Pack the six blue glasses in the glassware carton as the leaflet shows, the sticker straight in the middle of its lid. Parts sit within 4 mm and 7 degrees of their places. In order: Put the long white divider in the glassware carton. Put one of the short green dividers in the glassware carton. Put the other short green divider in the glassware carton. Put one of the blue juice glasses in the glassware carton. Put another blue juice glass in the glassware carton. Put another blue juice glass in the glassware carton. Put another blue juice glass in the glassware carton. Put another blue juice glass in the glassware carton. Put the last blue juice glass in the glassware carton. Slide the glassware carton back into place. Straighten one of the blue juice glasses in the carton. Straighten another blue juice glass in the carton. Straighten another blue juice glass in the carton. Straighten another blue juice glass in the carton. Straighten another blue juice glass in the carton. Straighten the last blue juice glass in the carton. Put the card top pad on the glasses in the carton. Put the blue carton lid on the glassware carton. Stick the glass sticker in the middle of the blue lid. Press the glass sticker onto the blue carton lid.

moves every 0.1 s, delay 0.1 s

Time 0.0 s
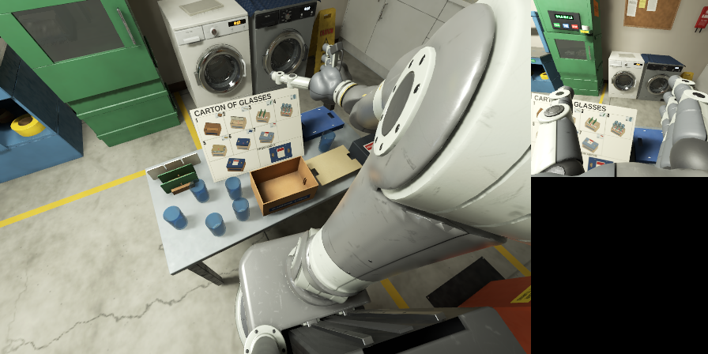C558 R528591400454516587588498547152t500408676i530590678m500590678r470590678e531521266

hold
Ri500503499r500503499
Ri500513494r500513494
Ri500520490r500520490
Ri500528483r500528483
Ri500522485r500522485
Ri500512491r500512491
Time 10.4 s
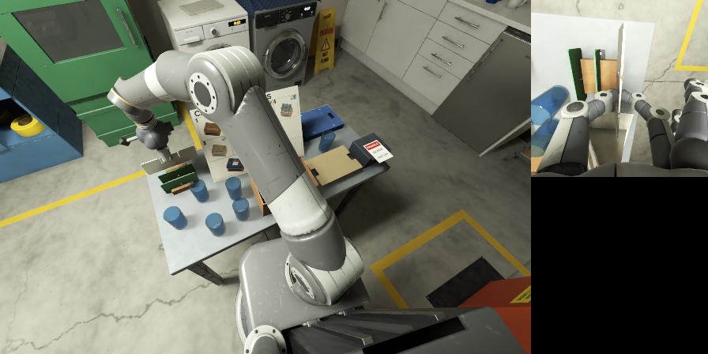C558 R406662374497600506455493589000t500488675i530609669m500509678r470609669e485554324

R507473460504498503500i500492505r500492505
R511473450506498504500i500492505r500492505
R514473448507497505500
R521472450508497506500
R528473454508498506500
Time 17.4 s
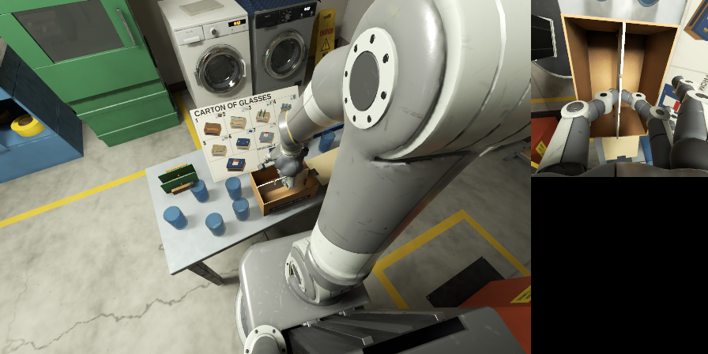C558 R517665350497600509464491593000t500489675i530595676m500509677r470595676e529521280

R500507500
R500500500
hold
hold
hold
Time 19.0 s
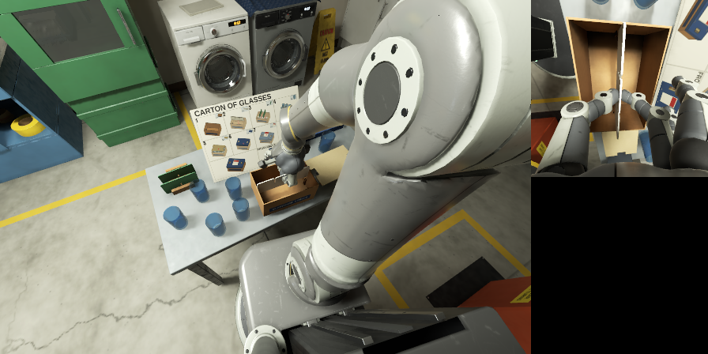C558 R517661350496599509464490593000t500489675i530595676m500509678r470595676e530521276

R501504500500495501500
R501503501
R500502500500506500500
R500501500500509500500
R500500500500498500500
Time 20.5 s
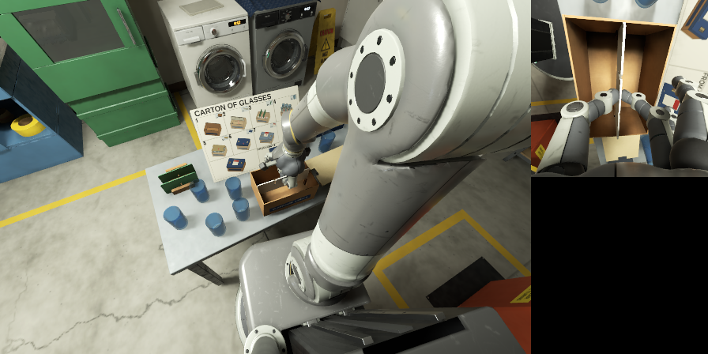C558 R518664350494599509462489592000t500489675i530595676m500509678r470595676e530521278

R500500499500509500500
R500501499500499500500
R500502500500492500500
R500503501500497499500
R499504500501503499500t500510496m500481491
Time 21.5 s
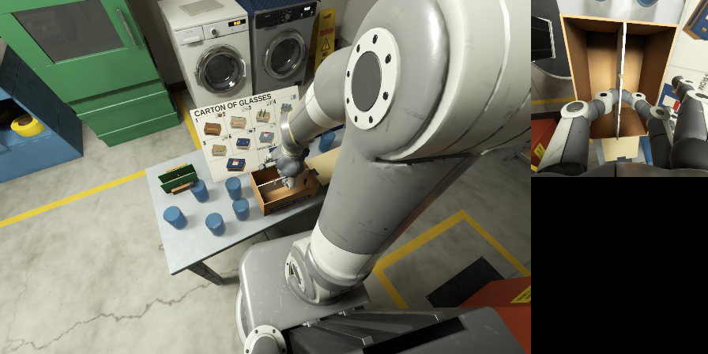C558 R517665350495599509463489592000t500489675i530595676m500509678r470595676e529521279

hold
hold
R500496499500501499500
R500491499500502499500
R500492499
R500496500
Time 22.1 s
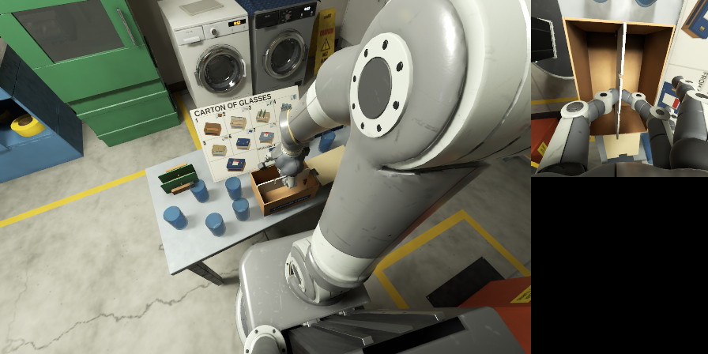C558 R518663350496599510465490593000t500489675i530595676m500509678r470595676e530521277

hold
hold
hold
R500500500501500500500
R500500500502499500500
R500501500502496499500
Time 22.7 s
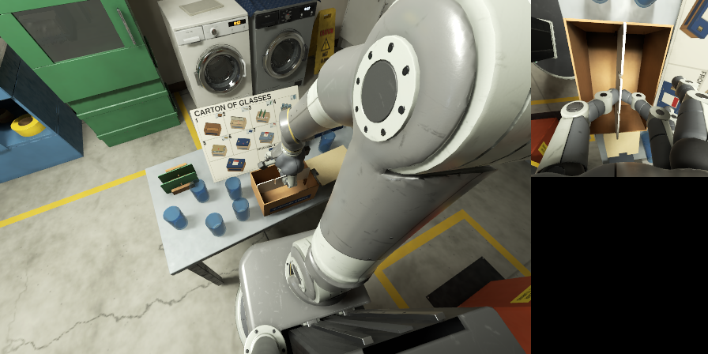C558 R517662349496599510465489593000t500489675i530595676m500509678r470595676e530521276

R500502500501493499500
R500503500500498500500
R501502499500509500500
R501501499500508500500
R500501500500494500500
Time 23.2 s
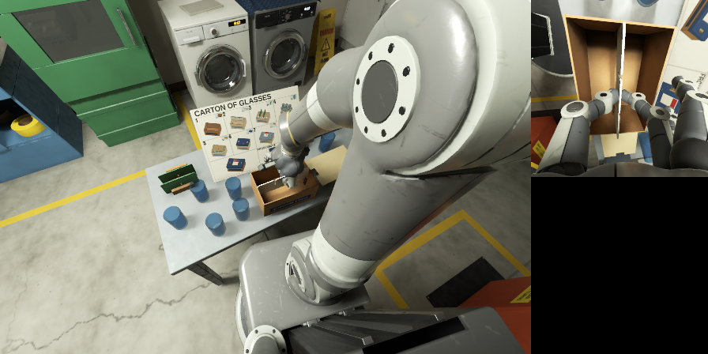C558 R518663349497599512465488593000t500489675i530595676m500509678r470595676e530521276

R500501500500493500500
R500501500500506500500
R500500500500507500500
R500501500500494500500
R500501500500493500500
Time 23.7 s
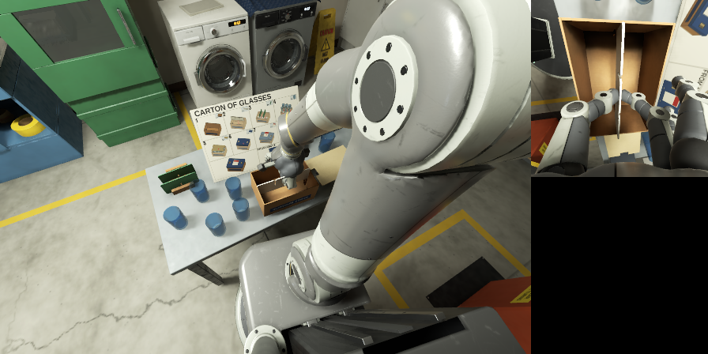C558 R518664350497599512467488594000t500489675i530595676m500509678r470595676e530521277

R500501500500506500500
R500501500500507500500
R500501500500494500500
R500500500500493500500
R500500500500506500500
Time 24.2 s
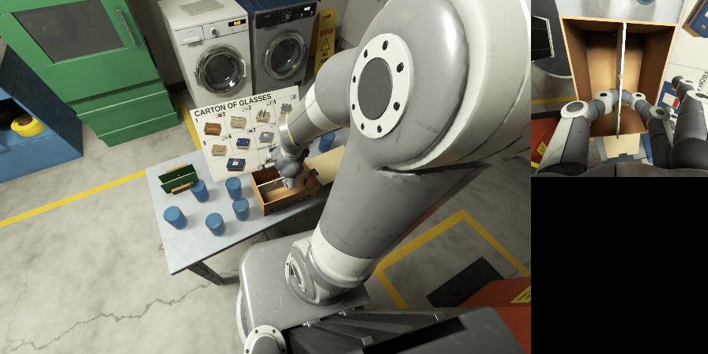C558 R518664349497599511462488592000t500489675i530595676m500509678r470595676e530521277

R500501500
R500501500500496500500
R500502501500492501500
R501503501500499501500
R501504500500503501500
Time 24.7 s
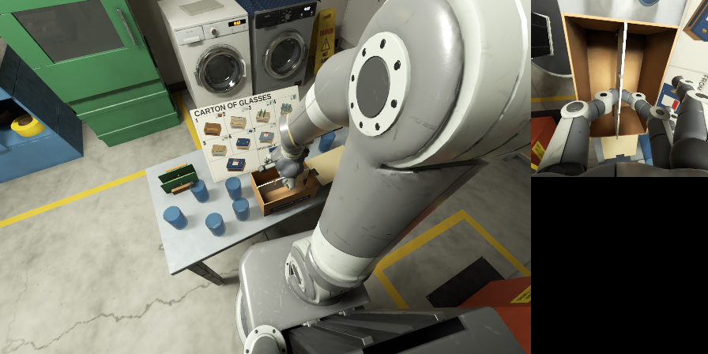C558 R517665350496599511461488591000t500489675i530595676m500509678r470595676e530521278

R500505499
R500500500500500500500
hold
hold
hold
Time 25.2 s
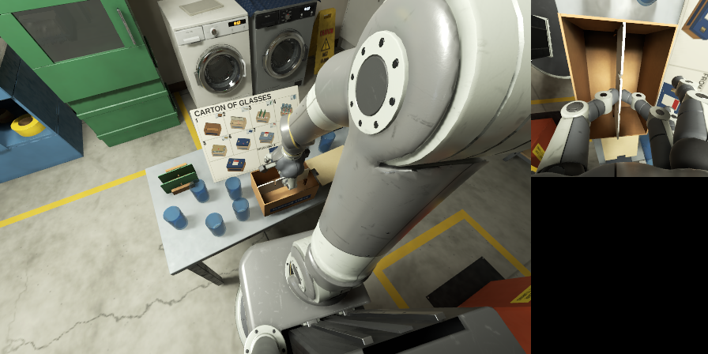C558 R518665350496599512463487592000t500489675i530595676m500509678r470595676e530521278

hold
hold
R501494500499500501500
R501488500
R501490500
R500496500
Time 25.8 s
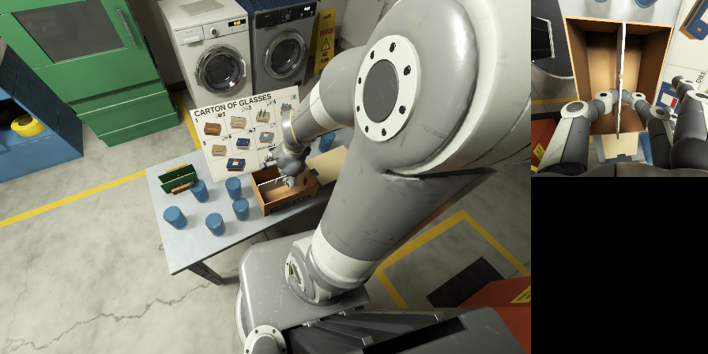C558 R518662350495599511463488592000t500489675i530595676m500509678r470595676e530521276

hold
hold
hold
hold
R501502500499501501500
R501504499499498502500
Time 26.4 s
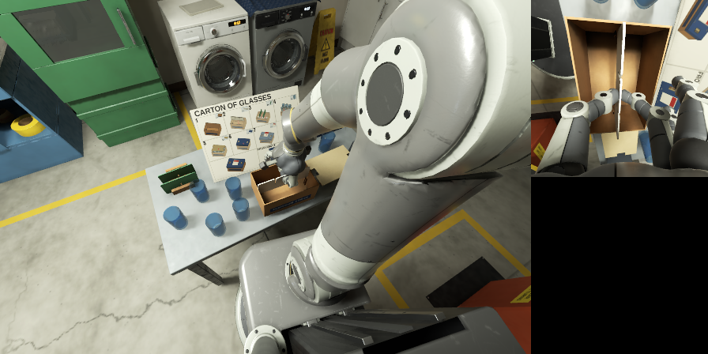C558 R518662350495599511463488592000t500489675i530595676m500509678r470595676e531521275

R501504500500494501500
R500502500500498500500
R500501499500509500500
R500501500500508500500
R500501500500494500500
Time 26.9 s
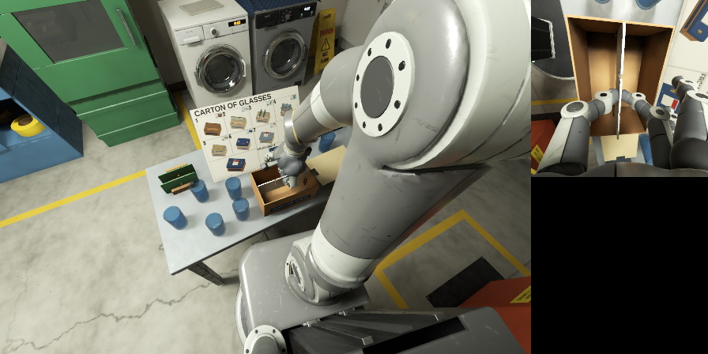C558 R518663349493599510465488593000t500489675i530595676m500509678r470595676e530521277

R500501500500493500500
R500501500500506500500
R500500500500507500500
R500500500500494500500
R500501500500493500500
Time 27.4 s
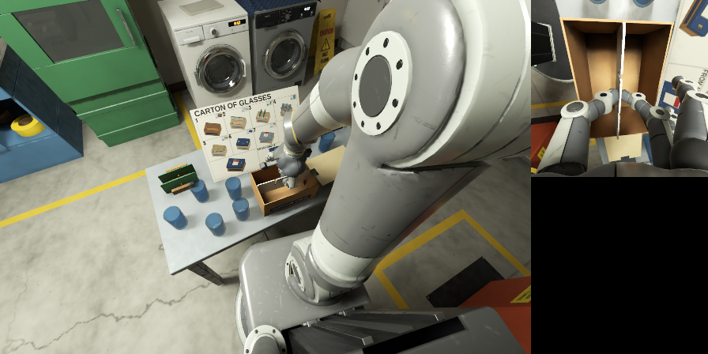C558 R518664350494599510467488594000t500489675i530595676m500509678r470595676e530521277

R500501500500506500500
R500501500500507500500
R500501500500494500500
R500501500500493500500
R500501500500506500500
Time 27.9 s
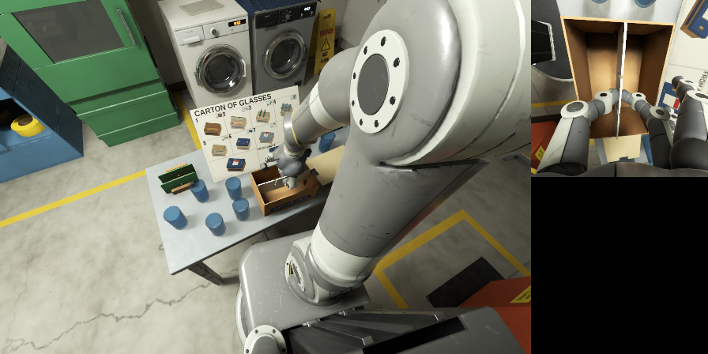C558 R518664350493599510463488592000t500489675i530595676m500509678r470595676e530521278

hold
R500502500500496500500
R500503500500492500500
R500504499500499499500
R499506499500503499500m500480490
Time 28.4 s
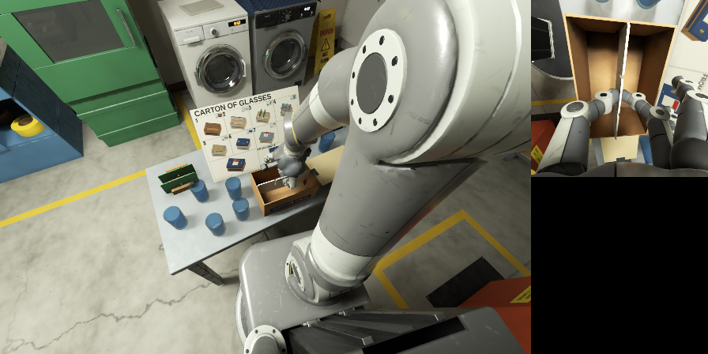C558 R518664350493599510461488591000t500489675i530595676m500509678r470595676e530521278

R500500500500498501500
hold
hold
hold
hold
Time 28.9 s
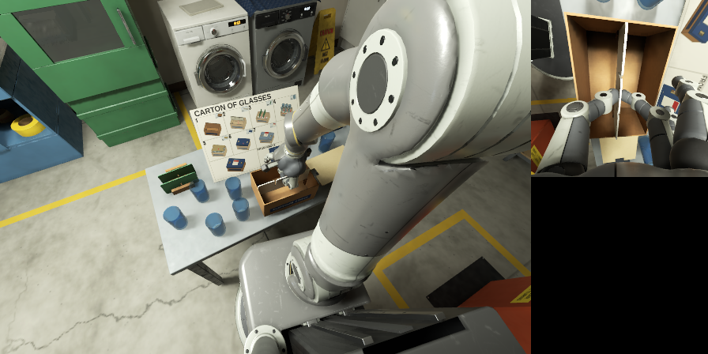C558 R518664350493599510461488591000t500488675i530595676m500509677r470595676e530521278

R500499500
R500497500500501499500
R500494500500503498500
R499493501501503498500
R499495501
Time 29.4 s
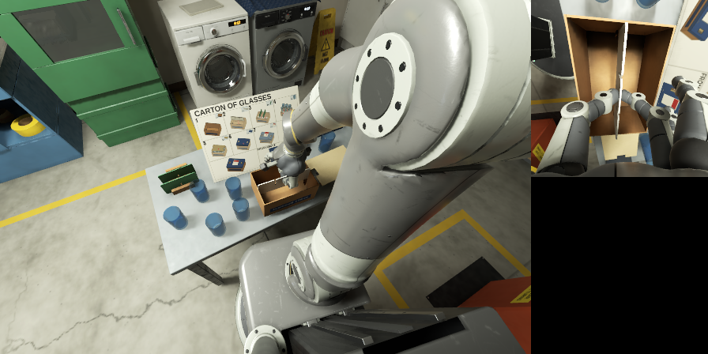C558 R518663350495599510463488592000t500488675i530595676m500509677r470595676e530521277

R500498500
hold
hold
R500501499500499499500
R500503499500498499500
R500503500500498499500
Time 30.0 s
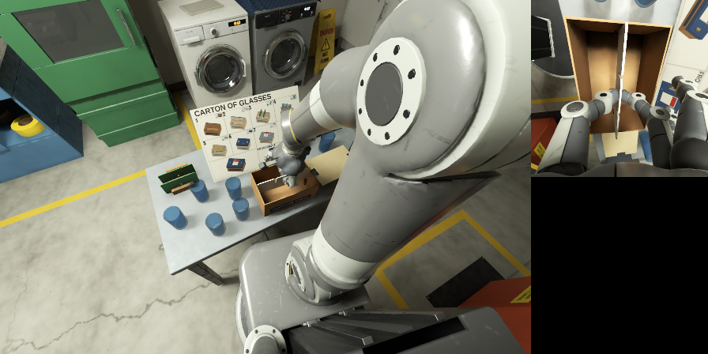C558 R518662350496599511463488592000t500488675i530595676m500509677r470595676e530521275

R500502500
hold
hold
hold
R500501501
hold
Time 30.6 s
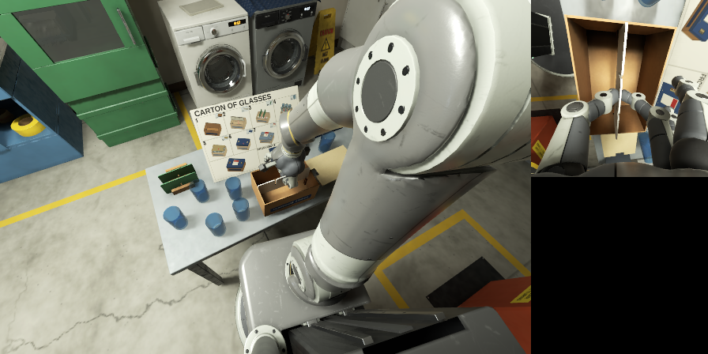C558 R518663349496599511461489592000t500488675i530595676m500509677r470595676e530521276

R499502501500499500500
R499502501500498500500
R500502500500500500500
R500501500500503500500
R500501500500502500500
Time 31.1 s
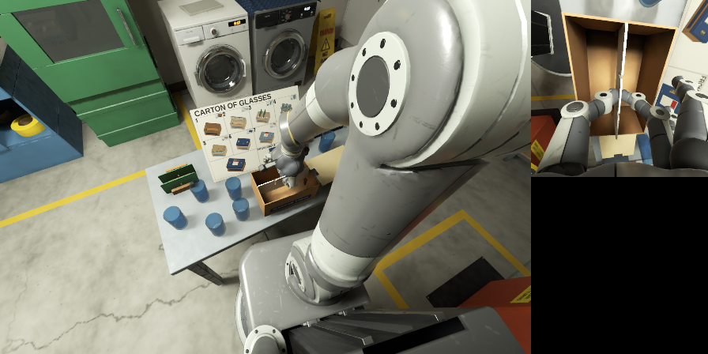C558 R518664350496599511460489591000t500488675i530595676m500509677r470595676e530521278

R500501500500498500500
hold
R500501500500501500500
R500501500
R500501500500499500500
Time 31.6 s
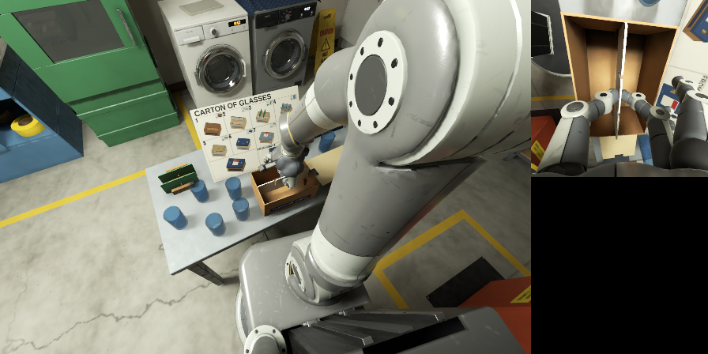C558 R518665350496599511461489591000t500488675i530595676m500509677r470595676e529521278

hold
R500501500500501500500
R500502500
R501502500500500501500
hold
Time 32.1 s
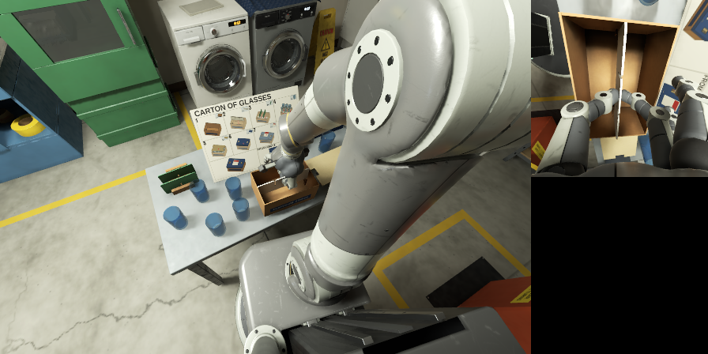C558 R518665350496599511462489592000t500488675i530595676m500509677r470595676e529521279

hold
hold
hold
R500501500500499500500
R500502500
R501503500500501501500
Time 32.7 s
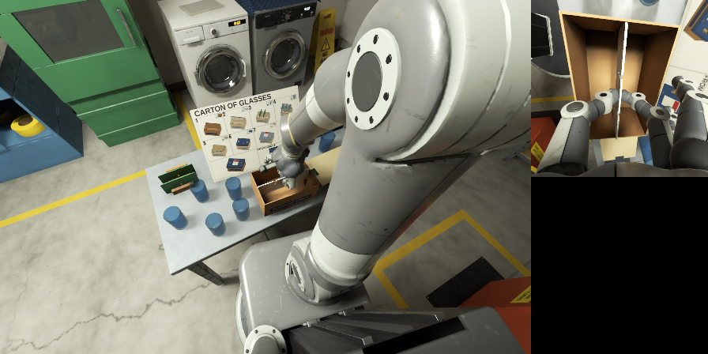C558 R518666350495599511461488591000t500488675i530595676m500509677r470595676e529521279

R501503500
R500504500
R500505500
R500506500
R500506500
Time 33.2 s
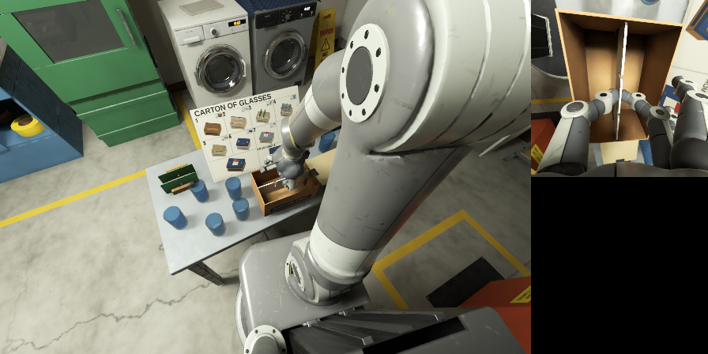C558 R518668350495599511462488592000t500488675i530595676m500509677r470595676e529522281

R500505500
R500505500
R500505500499500500500
R500506500
R500506501498500500500
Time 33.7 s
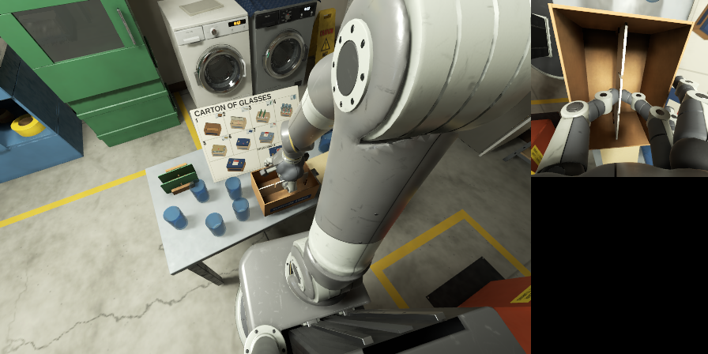C558 R518671350495599510462489592000t500488675i530595676m500509677r470595676e528522285

R500505500
R500505500499500499500
R500506500498500499500
R500504500
hold
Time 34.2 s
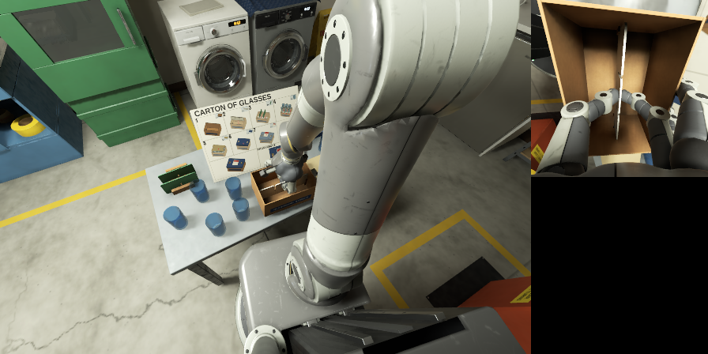C558 R518674350496600507462492592000t500488675i530595676m500509677r470595676e526523290

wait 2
Rt500509496m500482491
Rt500504499m500492497
Rt500499500m500501500
Rt500498500m500502500
Rt500497500m500503500
Rt500496500m500503500
Rt500495500i500507497m500505500r500507497
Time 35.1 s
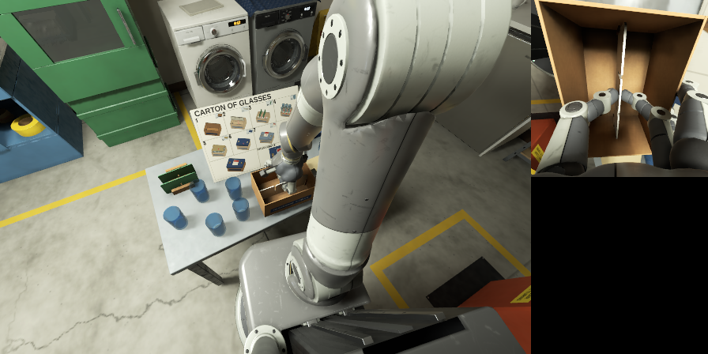C558 R518674350496600507462492592002t500486676i530595676m500511678r470595676e526524290

Ri500520489r500517491
Ri500520488m500503500r500520488
Ri500516489r500516489
Ri500513490r500514489
R499499501497500499500r500510492
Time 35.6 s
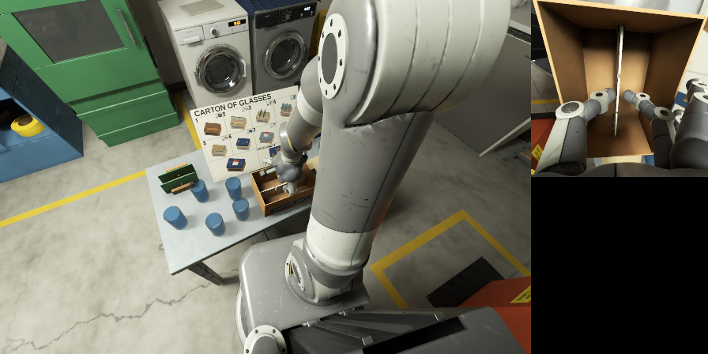C558 R518674350496600507462492592011t500481676i530615665m500516678r470614665e526524290

R499496501493500497500i500506495
R500490502494500497500r500504497
R500484501
R500476499499500500500i500501499
R500470500
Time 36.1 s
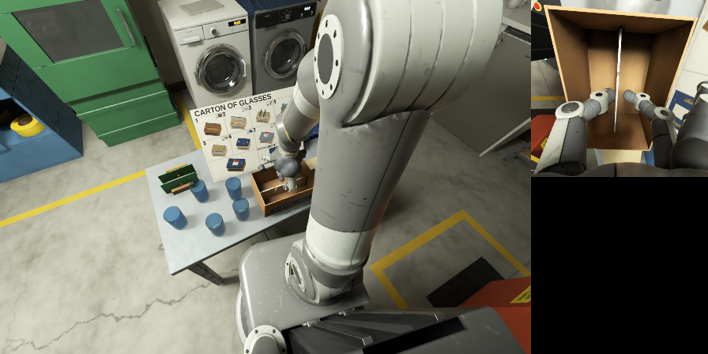C558 R518670350499600500461500592012t500481676i530624657m500516678r470625657e525523290

R499467501500500500500
R497465499501500501500
R486461498504499503500
R472460497508499505500
R458466495510499506500
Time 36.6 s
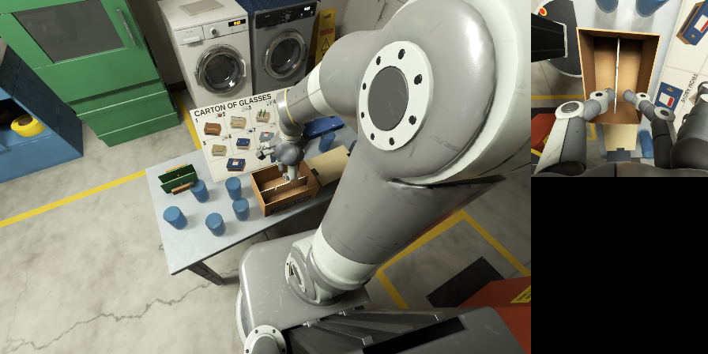C558 R515652350496600503461496592012t500481676i530624657m500516678r470625657e531521272

R449475494511499507500
R444484495511499508500
R442490494510499508500
R441495494509499507500
R440498495507499505500
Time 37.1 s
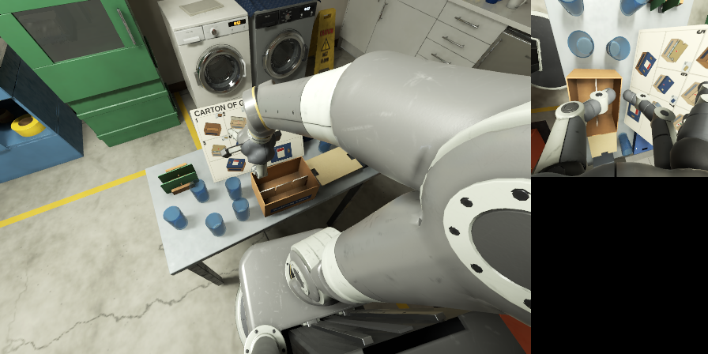C558 R487639347484596523461473588012t500481676i530625657m500516678r470625657e537522256

R439501496504499504500
R439503498502499502500
R439506502499499500500
R439509506496499498500
R442513510494499496500
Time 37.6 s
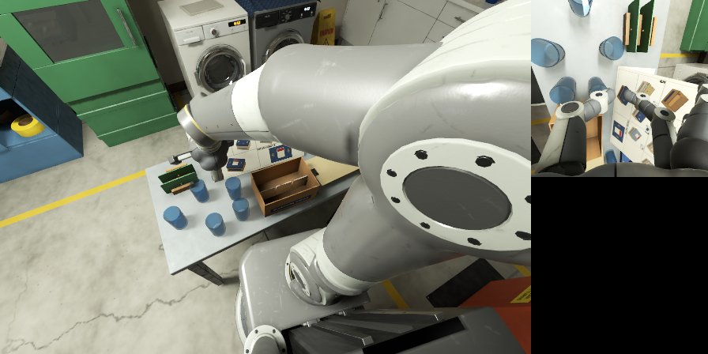C558 R454639346480594529461466586012t500481676i530625657m500516678r470625657e527521269

R446516514493499495500
R451519518492499494500e454520552
R456523524492499494500e448525543
R461525527492499495500e448529536
R469526529493499495500
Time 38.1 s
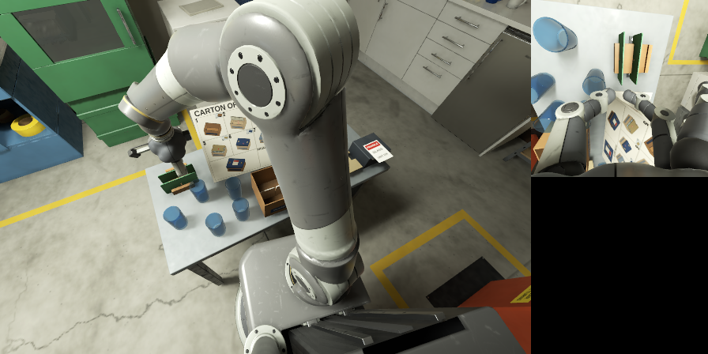C558 R426648354491599515457483589012t500481676i530625657m500516678r470625657e503530297

R478524528495499497500
R486520523498500499500
R492512515500500500500
R497505506
hold
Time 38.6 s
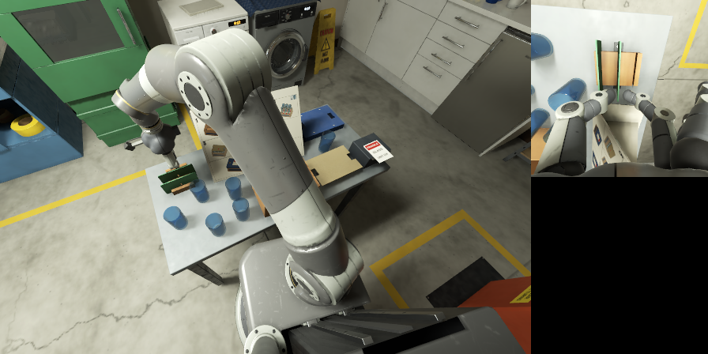C558 R414660367498600506456494589012t500481676i530625657m500516678r470625657e487544312

hold
R500499500500500500500
hold
hold
R500510499t500499500m500501500
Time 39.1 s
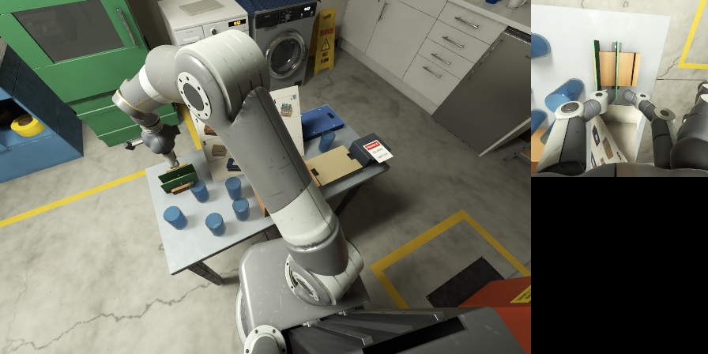C558 R414660367497600506456493589012t500481676i530625657m500516678r470625657e486544312

R500520499
R500523499
R501518500m500501500
R501515499
R500513500
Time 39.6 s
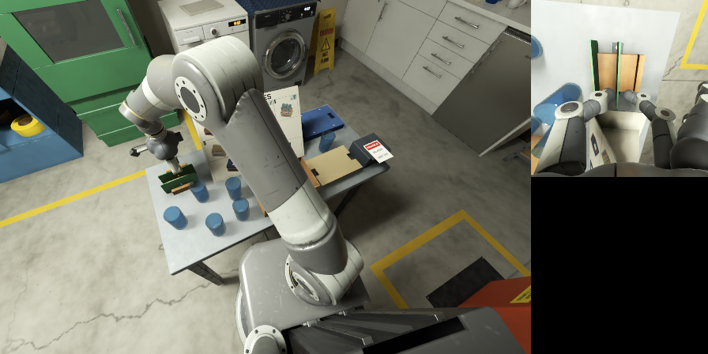C558 R414669367498600506456493589014t500480676i530625657m500517678r470625657e484547314

R500511500
R500510500
R500506500
hold
hold
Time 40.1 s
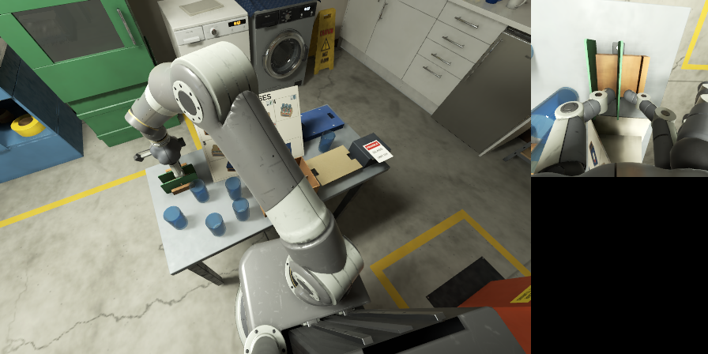C558 R414675367497600506456493589014t500480676i530625657m500518678r470625657e482549316

hold
hold
Rt500504500m500495500
hold
Rt500504500m500495500
Rt500504500m500495500
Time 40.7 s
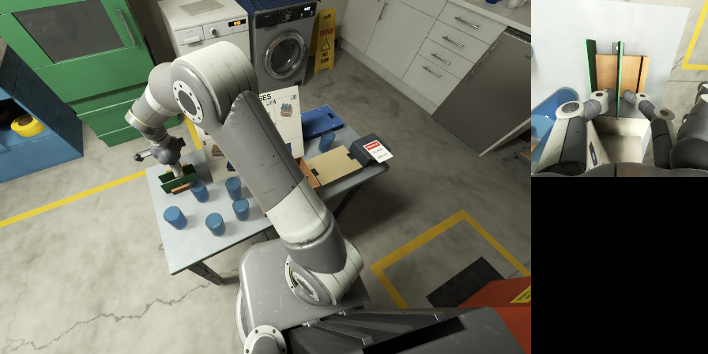C558 R414675367497600506456493589009t500482676i530625657m500515678r470625657e482549316

Rt500504500m500495500
Rt500504500m500495500
Rt500504500m500496500
Rt500502499i500499501m500495498r500499501
Rt500506497i500494505m500488494r500494505
Rt500510494i500493506m500482490r500493506
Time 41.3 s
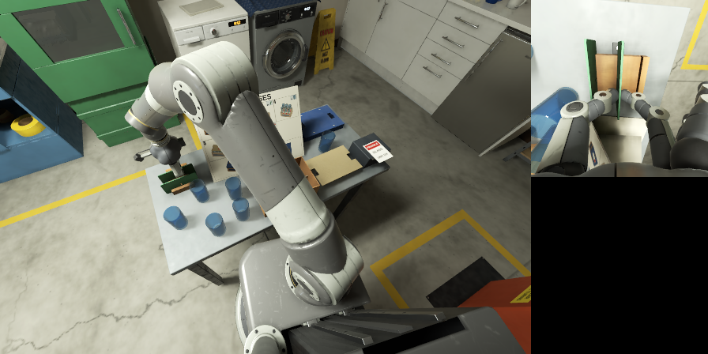C558 R414675367497600506456493589000t500487676i530624657m500510679r470625657e482549316

Rt500511495i500492506m500482491r500493506
Rt500512495i500492506r500492506
R501496500i500492506r500492506
R501489500i500492505r500492506
R500482500i500492505r500492505
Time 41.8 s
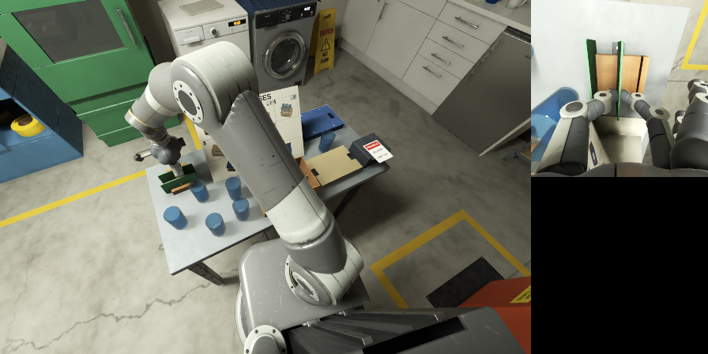C558 R414674367497600506456493589000t500488675i530613666m500508677r470614666e483549316

R500479500i500492505r500492505
R501475499500499500500i500492505r500493504
R502470497i500492505r500493504
R509467488501496501500i500492504r500494503
R520468475504490502500
